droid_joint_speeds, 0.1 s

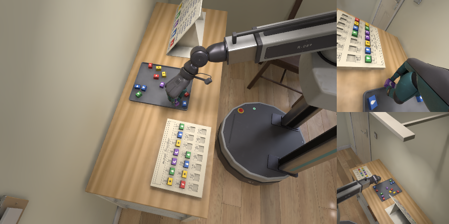R joints -21 76 80 27 -47 -48, 610 290 66, 0 0 -100, 58 81 0, 0, tips 15 34 121, 16 64 122, 6 32 76, -8 28 68, -17 30 59. Torso joints 705. Base. Camera 496 779 855, 14 -47 -87, -95 -31 1

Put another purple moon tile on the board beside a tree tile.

[-0.49, 0.00, -0.078, -0.88, 0.40, 1.59, 1.00, 0.000, 0.000, 0.000, 0.000, 0.000, 0.000, 0.000, 0.000, 0.000, 0.000, 0.000, 0.000, 0.000, 0.000, 0.000, 0.000, 0.000, 0.000, 0.00]
